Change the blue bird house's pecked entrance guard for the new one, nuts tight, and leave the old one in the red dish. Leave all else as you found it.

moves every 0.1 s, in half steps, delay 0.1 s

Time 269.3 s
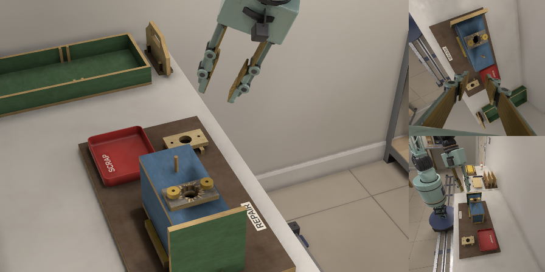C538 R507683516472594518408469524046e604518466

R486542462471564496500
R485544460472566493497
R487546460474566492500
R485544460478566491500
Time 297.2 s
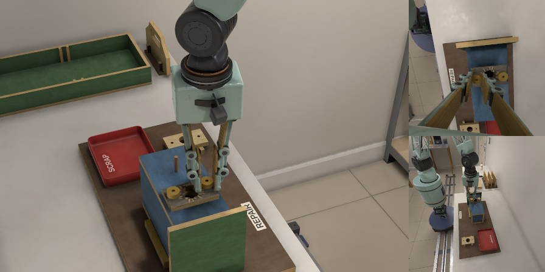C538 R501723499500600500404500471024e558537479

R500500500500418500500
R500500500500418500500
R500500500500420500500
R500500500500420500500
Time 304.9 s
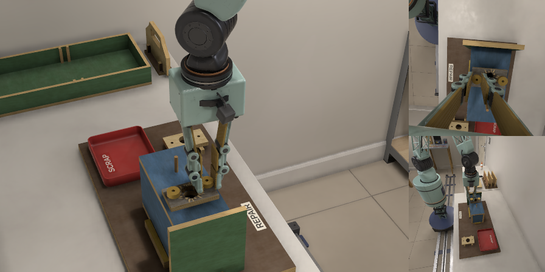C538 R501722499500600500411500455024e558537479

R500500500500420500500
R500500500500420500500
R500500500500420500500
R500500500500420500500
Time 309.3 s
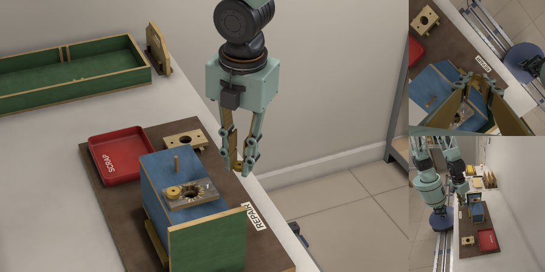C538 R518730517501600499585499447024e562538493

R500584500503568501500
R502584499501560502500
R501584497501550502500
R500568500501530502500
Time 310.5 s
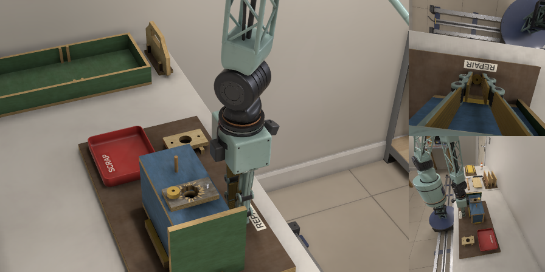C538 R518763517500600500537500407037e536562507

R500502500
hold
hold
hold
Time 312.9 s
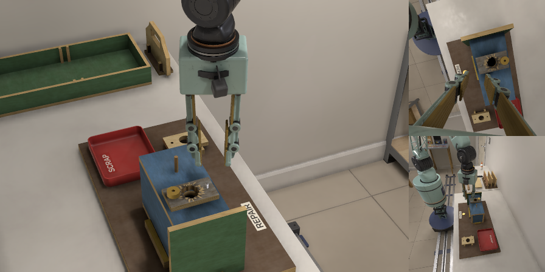C538 R500713504501600501401501513044e565533479

R433500453499568503500
R436500455499566503500
R449502463497556504500
R465506473497544504500
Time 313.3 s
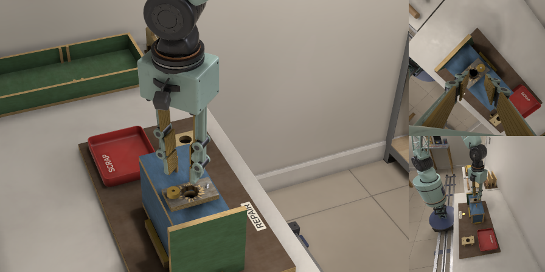C538 R487713494501600501418501557044e557536474

R482508486497528504500
R493508495499516503500
hold
R502502499
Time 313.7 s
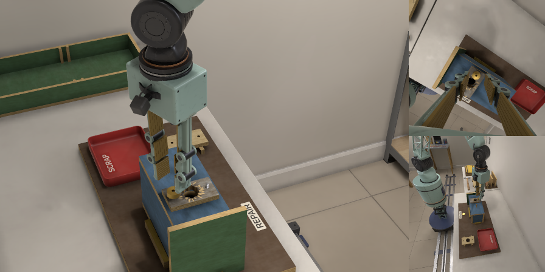C538 R484714493501600501428500569044e555537473

R500502500498500501500
hold
hold
R500512500500500500495
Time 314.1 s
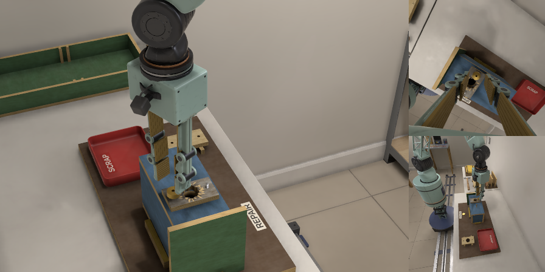C538 R484714493500600500428500569044e555538473

R502526499
R499534498
R500530500
R500522500
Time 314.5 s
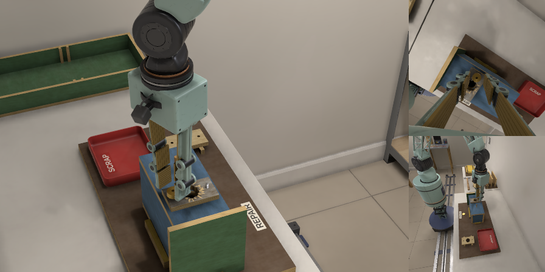C538 R485720492501600500428501569039e552540474

R500518500
R502510499
R500504500
hold
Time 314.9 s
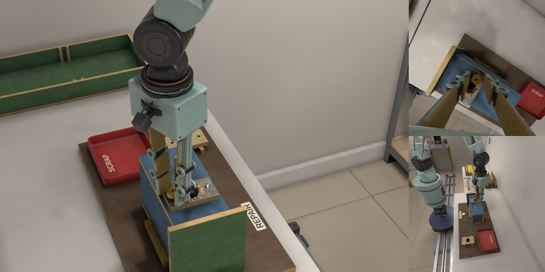C538 R485723492500600500428500569039e549541475

hold
R500500500500500500471
hold
hold
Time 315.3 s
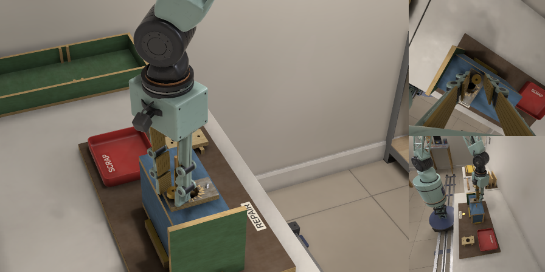C538 R484723492500600500428500569035e549541475

R502500499
hold
hold
R500500500501494502500
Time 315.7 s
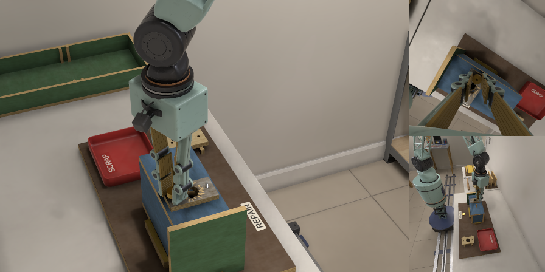C538 R485723492500600500428500569024e549542475

R500500500501466502500
R500500500500434500500
R500500500500420500500
R500500500500420500500
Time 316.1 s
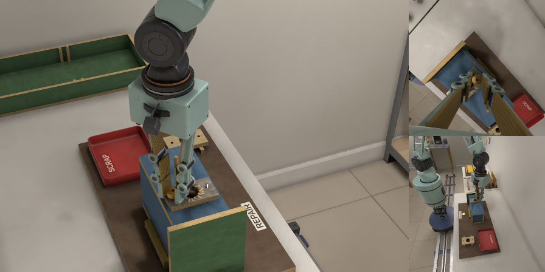C538 R485723492500600500406500535024e549541475

R500500500500420500500
R500500500500420500500
R500500500500420500500
R500500500500420500500
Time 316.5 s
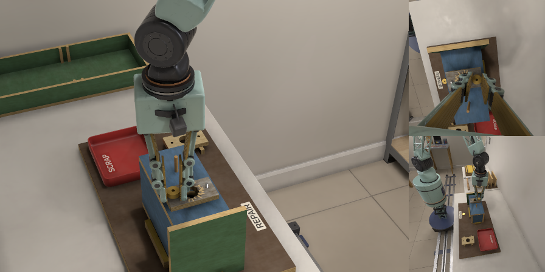C538 R485723492500600500403500475024e549541475

R500500500500420500500
R500500500500420500500
R500500500500420500500
R500500500500420500500
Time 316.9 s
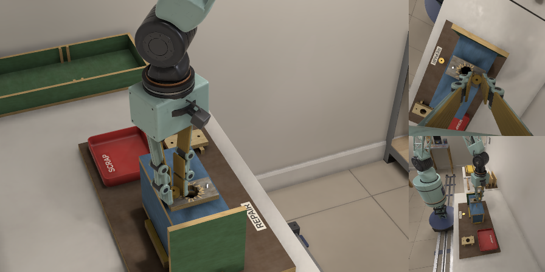C538 R485723492500600500435500424024e549541475

R500500500500420500500
R500500500500420500500
R500500500500420500500
R500500500500420500500
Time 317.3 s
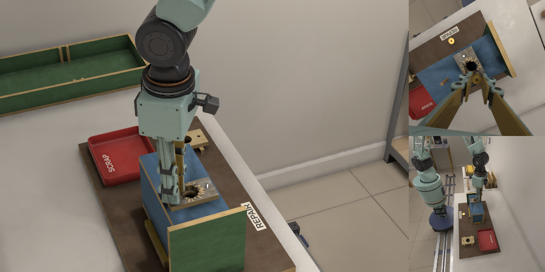C538 R485723492500600500490500400024e549541475

R500500500500420500500
R500500500500420500500
R500500500500420500500
R500500500500420500500
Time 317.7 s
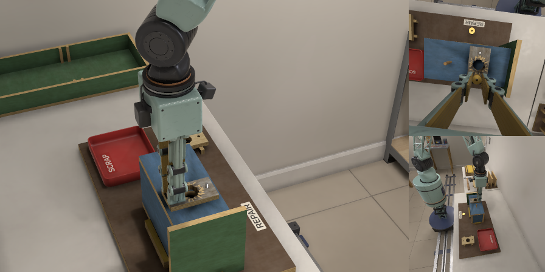C538 R485723492500600500549500413024e550541475

R500500500500420500500
R500500500500420500500
R500500500500420500500
R500500500500420500500
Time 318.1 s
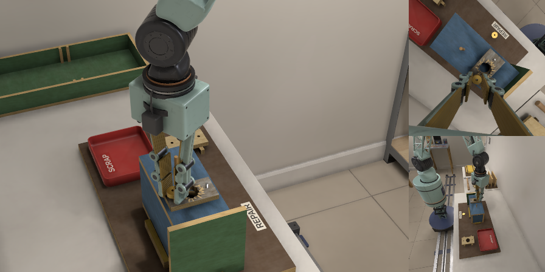C538 R485723492500600500590500456024e550541475

R500500500500420500500
R500500500500420500500
R500500500500420500500
R500500500500420500500
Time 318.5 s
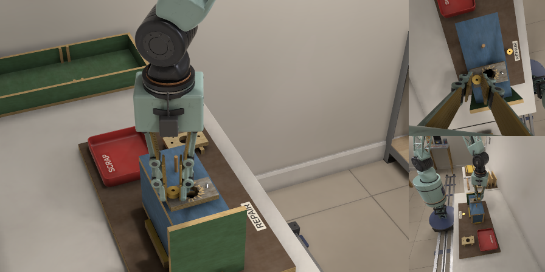C538 R485723492500600500599500516024e549541475

R500500500500420500500
R500500500500432500511
R500500500500464500500
R500500500500490500500
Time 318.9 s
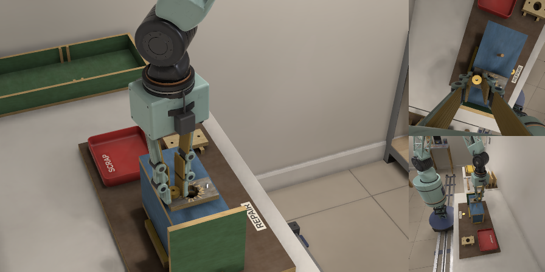C538 R485723492500600500581500558035e549541475

hold
R500500500500514500500
R500500500500544500500
R500500500500570500500
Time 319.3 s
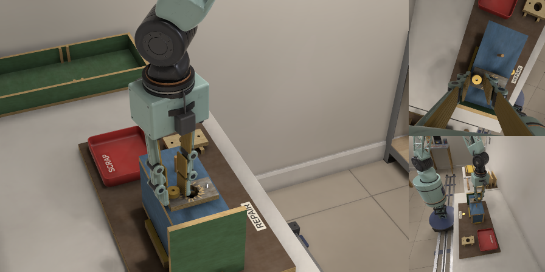C538 R485723492500600500589500546035e549541475

R500500500500580500500
R500500500500580500500
R500500500500580500500
R500500500500580500500
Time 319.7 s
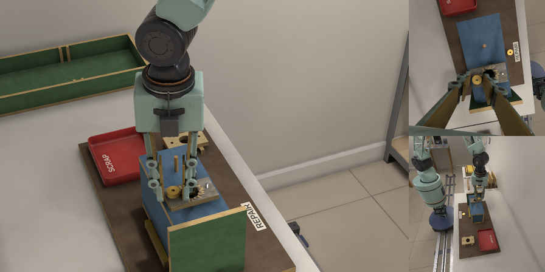C538 R485723492500600500599500487035e550541475

R500500500500580500500
R502500499500582500500
R502500499500582500500
R500498500500580500500
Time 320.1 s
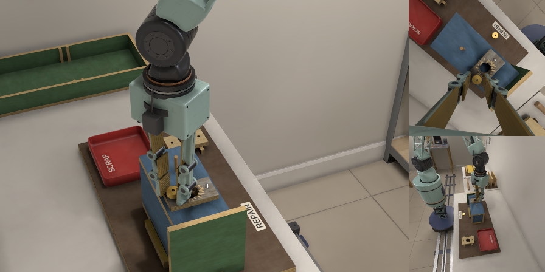C538 R485723492499600500574500432035e550541475

R498500501500580500500
R500500500499580498500
R500500500499580498500
R500500500500580500500
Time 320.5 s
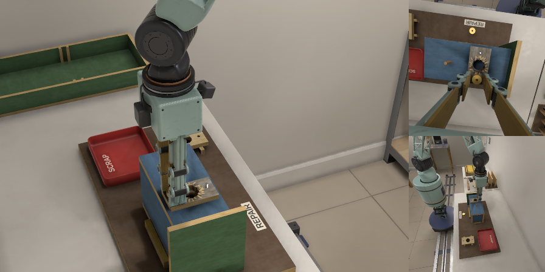C538 R485723492500600500529500404035e550541475

R500500500500580500500
R500500500500580500500
R500500500500580500500
R500500500500580500500
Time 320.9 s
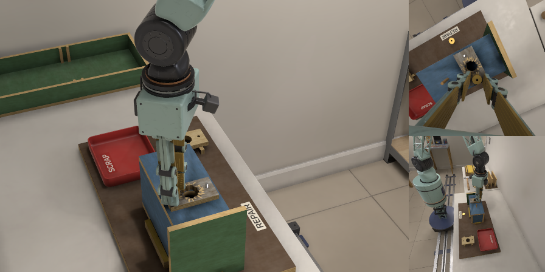C538 R485723492500600500462500408035e550541475

R500500500500580500500
R500500500500580500500
R500500500500580500500
R500500500500580500500
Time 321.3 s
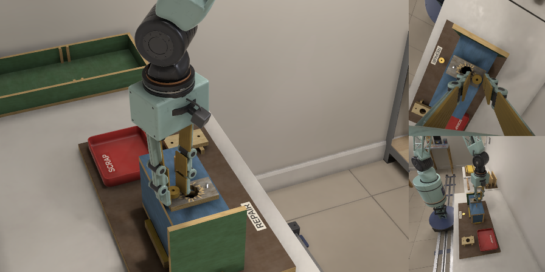C538 R485723492500600500416500446035e550541475

R500500500500580500500
R500500500500580500500
R500500500500580500500
R500500500500580500500
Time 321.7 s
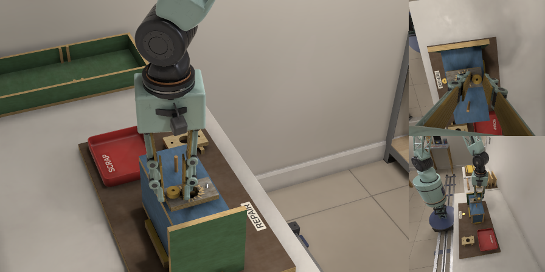C538 R485723493500600500400500504035e550541475

R500500500500580500500
R500500500500580500500
R500500500500580500500
R500500500500580500500
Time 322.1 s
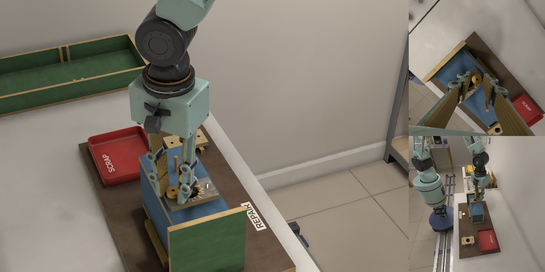C538 R485723493500600500416500554035e550541475

R500500500500580500500
R500500500500580500500
R500500500500580500500
R500500500500580500500
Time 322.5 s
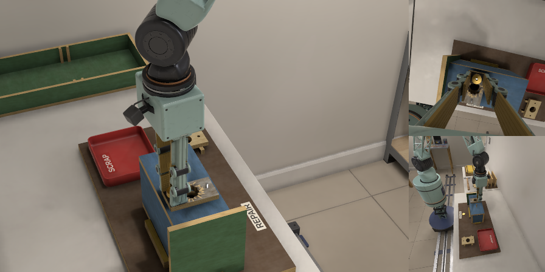C538 R485723493500600500470500595035e550541475

R500500500500570500500
R500500500500540500500
R500500500500512500500
hold
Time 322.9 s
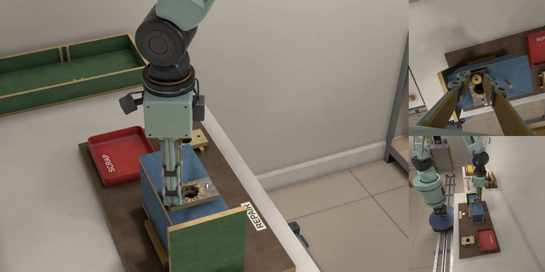C538 R485723493500600500503500600035e550541475

hold
R499500498500500500475
R499500498500494500500
R500500500500466500500
R500500500500436500500
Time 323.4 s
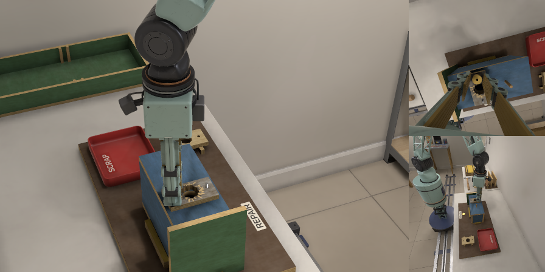C538 R485723492500600500492500600026e550541475

R500500500500422500500
R500500500500420500500
R500500500500420500500
R500500500500420500500
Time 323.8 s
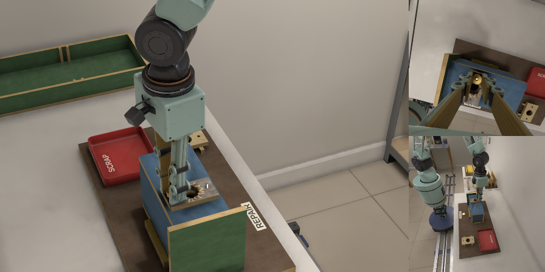C538 R485723492500600500437500578024e550541475

R500500500500420500500
R500500500500420500500
R500500500500422500500
R500500500500422500500
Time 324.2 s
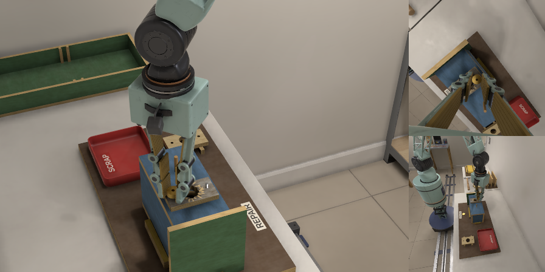C538 R485723492500600500406500535024e550541475

R500500500500420500500
R500500500500420500500
R500500500500420500500
R500500500500420500500
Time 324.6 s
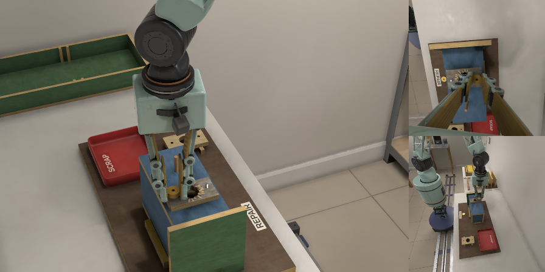C538 R485723492500600500403500476024e550541475

R500500500500420500500
R500500500500420500500
R500500500500420500500
R500500500500420500500
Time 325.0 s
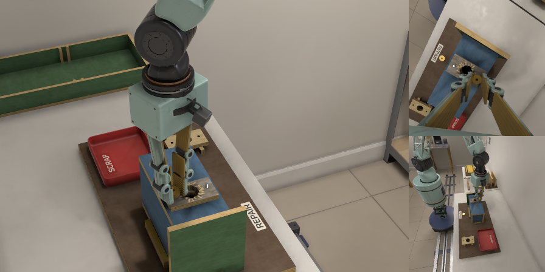C538 R485723492500600500440500420024e550541475

R500500500500420500500
R500500500500420500500
R500500500500422500500
R500500500500422500500
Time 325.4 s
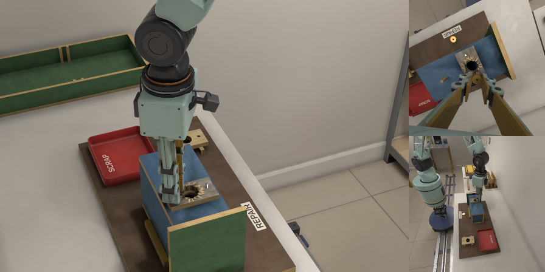C538 R485723492500600500496500400024e550541475

R500500500500420500500
R500500500500420500500
R500500500500420500500
R500500500500420500500
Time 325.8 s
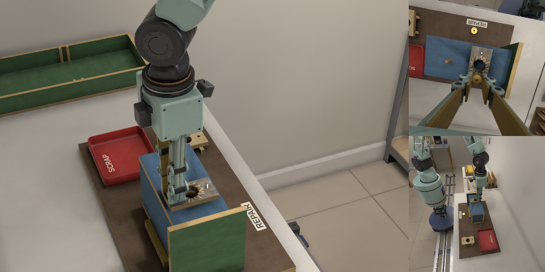C538 R485723492500600500554500416024e550541475

R500500500500420500500
R500500500500420500500
R500500500500420500500
R500500500500420500500
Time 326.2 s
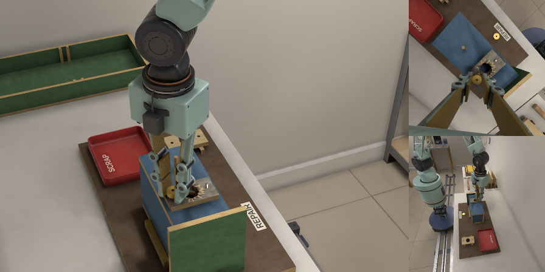C538 R485723492500600500592500462024e550541475

R500500500500420500500
R500500500500420500500
R500500500500420500500
R500500500500422500500
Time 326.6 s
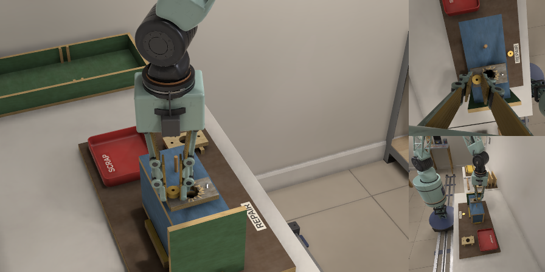C538 R485723492500600500598500521024e550541475

R500500500500424500511
R500500500500450500500
R500500500500482500500
hold
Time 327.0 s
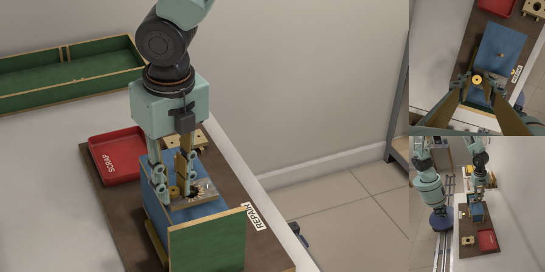C538 R485723492500600500583500556035e550541475

R500500500500506500500
R500500500500532500500
R500500500500564500500
R500500500500580500500
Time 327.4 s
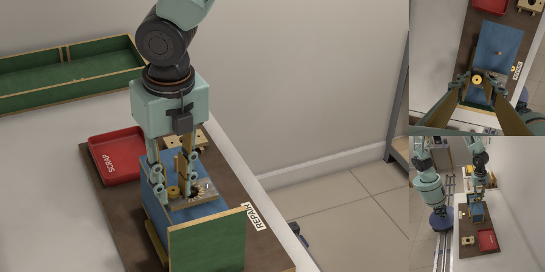C538 R485723492500600500594500534035e550541475

R500500500500582500500
R500500500500580500500
R500500500500580500500
R500500500500580500500
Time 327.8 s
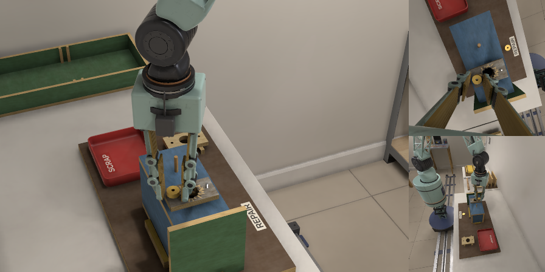C538 R485723492500600500598500481035e550541475

R500500500500580500500
R500500500500580500500
R500500500500578500500
R500500500500578500500
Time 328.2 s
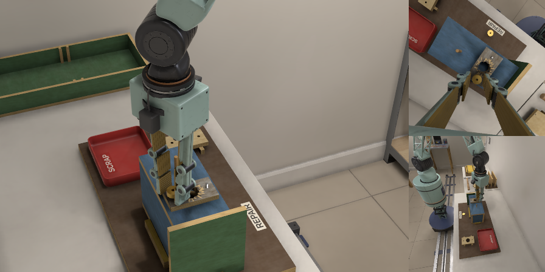C538 R485723492500600500564500423035e550541475

R500500500500580500500
R500500500500580500500
R500500500500580500500
R500500500500580500500
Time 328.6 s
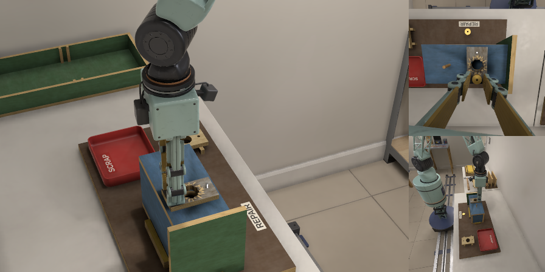C538 R485723492500600500509500400035e550541475

R500500500500580500500
R500500500500580500500
R500500500500578500500
R500500500500578500500
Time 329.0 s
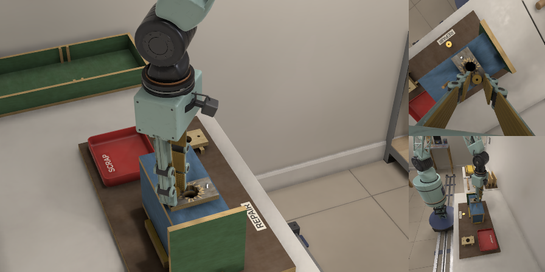C538 R485723492500600500451500413035e550541475

R500500500498580501500
R500500500498580501500
R500500500500580500500
R499500498500580500500
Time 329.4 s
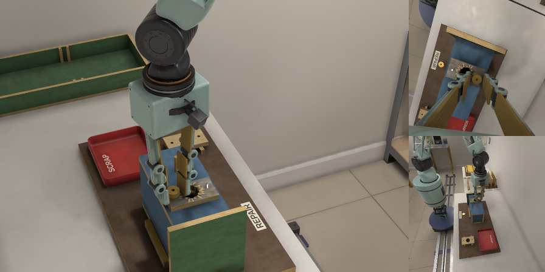C538 R485723492500600500410500457035e550541475

R500500500500580500500
R500500500500580500500
R500500500500580500500
R500500500500580500500
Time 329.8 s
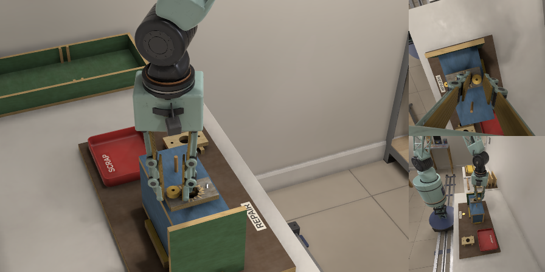C538 R485723492500600500401500516035e550541475

R502500499500578500500
R500500500500578500500
R500500500500580500500
R500500500500580500500
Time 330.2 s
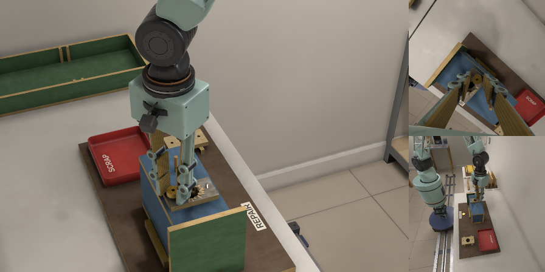C538 R485723492500600500423500563035e550541475

R500500500500580500500
R500500500500580500500
R500500500500580500500
R500500500500576500500
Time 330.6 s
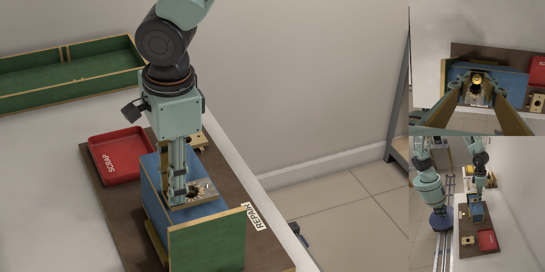C538 R485723492500600500481500598035e550541475

R500500500500548500500
R500500500500518500500
hold
hold
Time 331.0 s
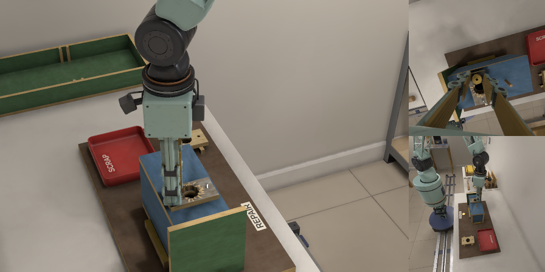C538 R485723492500600500503500600035e550541475

R500500500500498500474
R500500500500494500500
R500500500500466500500
R500500500500434500500
R500500500500420500500
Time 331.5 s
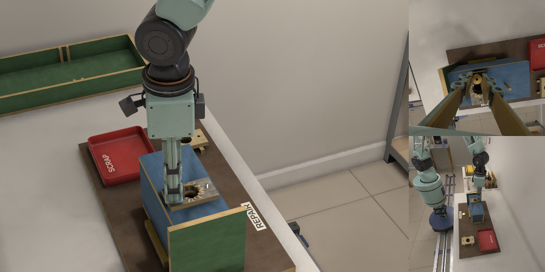C538 R485723492500600500485500599025e550541475

R500500500500418500500
R500500500500418500500
R500500500500416500500
R500500500500418500500
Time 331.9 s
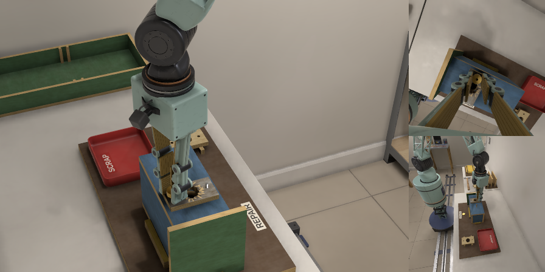C538 R485723492500600500424500566024e550541475

R500500500500418500500
R500500500500418500500
R500500500500418500500
R502500499500418500500
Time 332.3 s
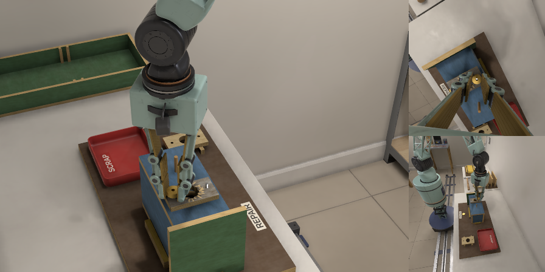C538 R485723492500600500400500509024e550541475

R502500499500418500500
R502500499500418500500
R502500499500418500500
R502500499500418500500
